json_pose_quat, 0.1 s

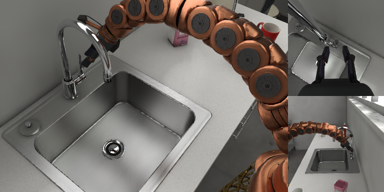R 654 -481 1054, 57 -13 -81, -23 -97 -1, 40. Camera 604 276 1715, -14 -65 -75, -99 14 6
{"arm": {"position": [0.654, -0.481, 1.054], "rotation": [0.032, 0.946, -0.111, 0.304], "gripper": 0.040}}

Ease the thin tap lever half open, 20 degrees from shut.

{"arm": {"position": [0.679, -0.488, 1.042], "rotation": [0.034, 0.944, -0.107, 0.309]}}
